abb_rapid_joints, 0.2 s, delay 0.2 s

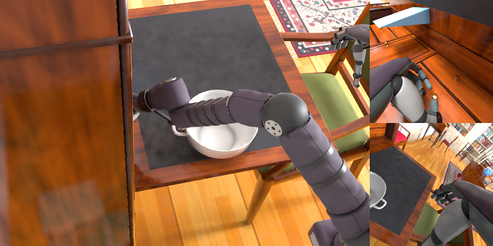R joints -51 17 -8 88 139 -63 -128, 480 94 402, 0 0 -100, 100 0 0, 114, tips 15 -24 137, 21 109 141, 4 109 141, -13 110 136, -28 111 118. L joints 16 39 -28 90 -103 24 35, 576 731 143, -32 82 -47, -92 -14 37, 11, tips 15 -22 122, 16 -61 123, 7 -35 80, -9 -32 70, -22 -31 63. Torso joints 475. Camera -245 785 1336, 54 -20 -82, -24 -97 7
T_ROB_R: MoveAbsJ [-50.5,17.4,-7.5,88.2,139.4,-63.4,-128.0], vmax, fine, tool0;
T_ROB_R: g_MoveTo 114.2;
T_ROB_R: Set_thumb [15.1,-24.4,137.4];
T_ROB_R: Set_index [21.1,109.2,140.6];
T_ROB_R: Set_middle [3.9,109.5,140.5];
T_ROB_R: Set_ring [-12.6,110.0,135.9];
T_ROB_R: Set_little [-28.1,111.1,118.2];
T_ROB_L: MoveAbsJ [16.1,38.5,-28.1,90.2,-103.4,24.2,34.8], vmax, fine, tool0;
T_ROB_L: g_MoveTo 10.9;
T_ROB_L: Set_thumb [15.4,-22.2,121.7];
T_ROB_L: Set_index [15.7,-61.4,122.9];
T_ROB_L: Set_middle [6.7,-34.8,79.5];
T_ROB_L: Set_ring [-8.6,-32.2,70.3];
T_ROB_L: Set_little [-21.9,-31.4,62.8];
Set_torso [474.8];

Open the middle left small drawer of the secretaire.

T_ROB_L: MoveAbsJ [19.5,41.5,-28.3,85.0,-101.8,21.2,32.6], vmax, fine, tool0;
T_ROB_L: g_MoveTo 11.0;
T_ROB_L: Set_thumb [15.4,-22.0,121.8];
T_ROB_L: Set_index [15.6,-61.5,122.9];
T_ROB_L: Set_middle [6.6,-34.9,79.0];
T_ROB_L: Set_ring [-8.7,-32.2,70.4];
T_ROB_L: Set_little [-21.9,-32.2,62.3];
